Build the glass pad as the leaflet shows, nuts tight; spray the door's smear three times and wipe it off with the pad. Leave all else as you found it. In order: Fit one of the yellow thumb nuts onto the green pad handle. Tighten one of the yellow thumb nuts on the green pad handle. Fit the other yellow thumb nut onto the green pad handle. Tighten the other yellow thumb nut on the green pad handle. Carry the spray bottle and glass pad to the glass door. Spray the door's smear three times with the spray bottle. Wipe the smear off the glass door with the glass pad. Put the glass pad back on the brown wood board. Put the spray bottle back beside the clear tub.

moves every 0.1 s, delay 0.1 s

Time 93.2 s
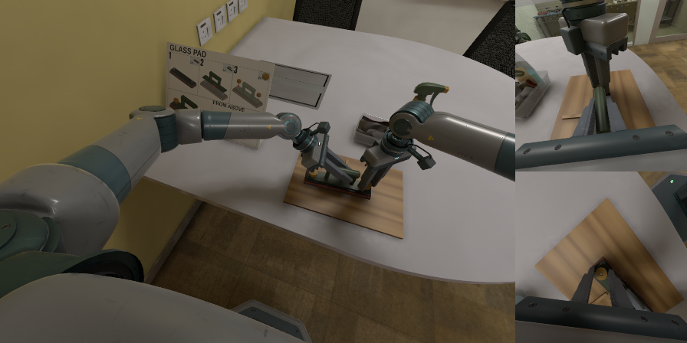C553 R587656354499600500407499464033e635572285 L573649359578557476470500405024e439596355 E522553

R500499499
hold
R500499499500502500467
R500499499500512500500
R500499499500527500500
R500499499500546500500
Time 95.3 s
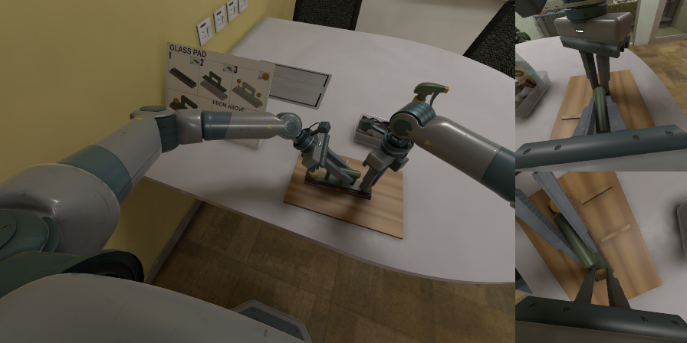C553 R587656354500600501589500546025e633585282 L574649359578557475470499404024e439596355 E522553

R500498499499580500500
R500499499500580500500
R500499499500580501500
R500499499500581501500
R500498499500581501500
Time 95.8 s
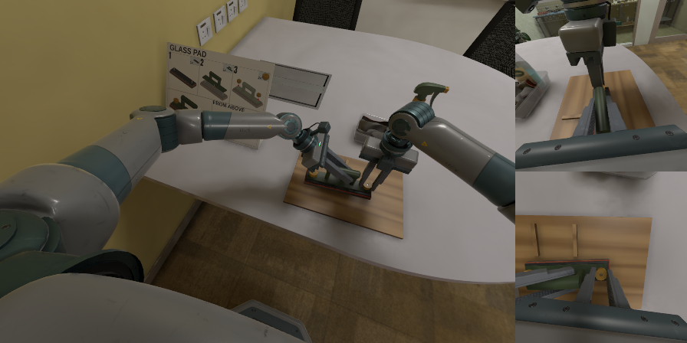C553 R587656354500600500583500445025e631591281 L574649359578557475470500405024e439596355 E522553

R500498499500582501500
R499498499500583500500
R499498499500584500500
R499498499500580500500
R500499499500560501500
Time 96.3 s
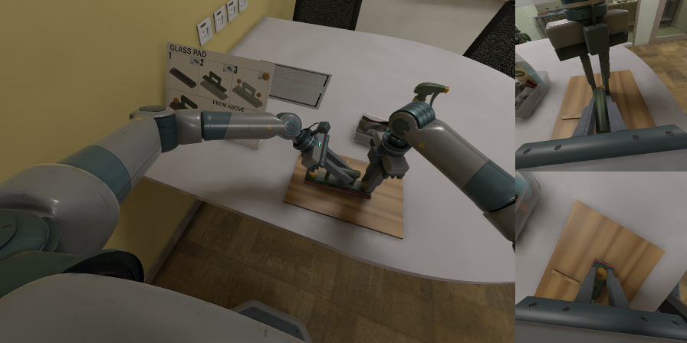C553 R587656354500600500489500401025e628598280 L573649359578557476470500405024e439596355 E522553

hold
R500499499
hold
hold
hold
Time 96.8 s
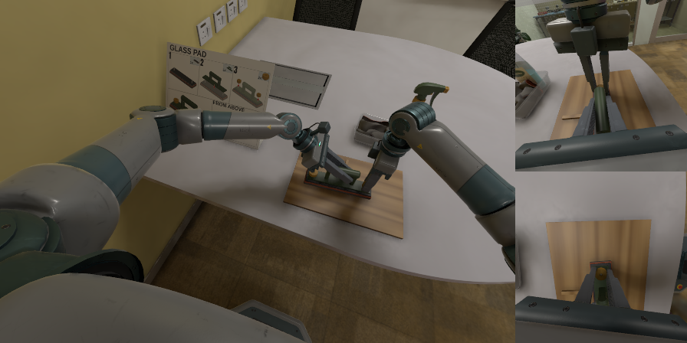C553 R587656354500600500450500413025e626602279 L574649359578557476470500404024e439596355 E522553

R500498499500487500510
R500498499500473500508
R500498499500452500500
R499499499500435500500
R499499499500424500500
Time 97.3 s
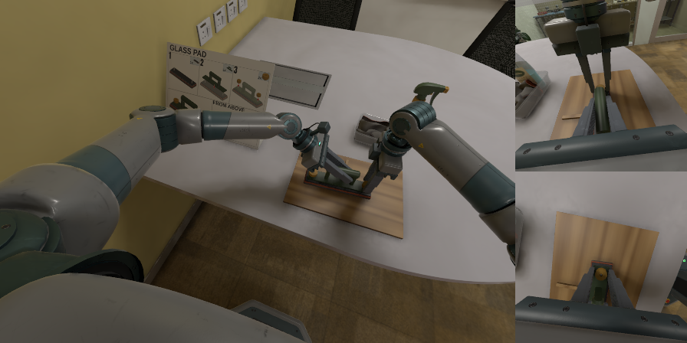C553 R587655354500600500478500402033e627600279 L573649359578557476470500405024e439596355 E522553

R499499499500419500500
R499499499500418500500
R500499499500418500500
R500499499500419500500
R500498499500419500500
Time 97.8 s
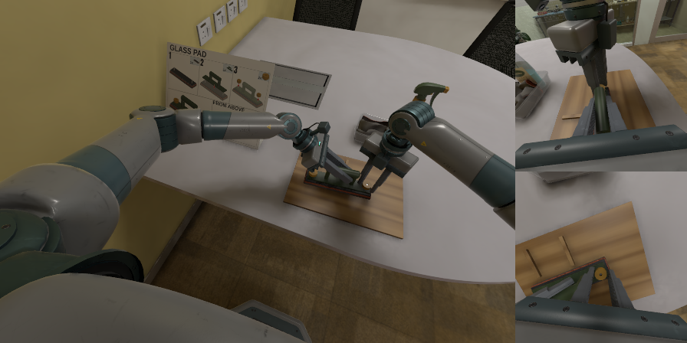C553 R587656354500600500575500434033e630593281 L573649359578557476470500405024e439596355 E522553

R500499499500419500500
R500499499500419500500
R499499499500420501500
R499499499500420501500
R499498499500420501500
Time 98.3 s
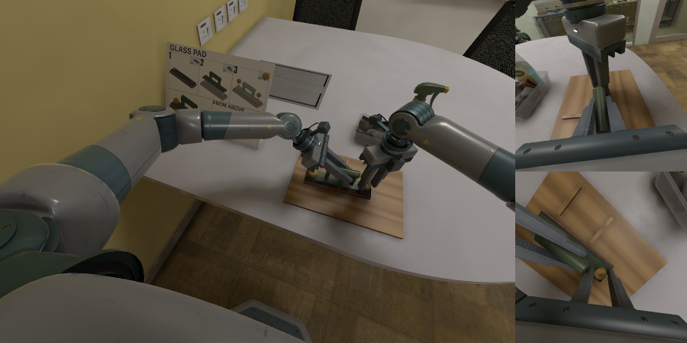C553 R587656354500600500594500534033e633586282 L573649359578557476470500405024e439596355 E522553

R500498500501420500500
R500499499500419500500
R500499499500419500500
R500499499500419500500
R500499499500420500500
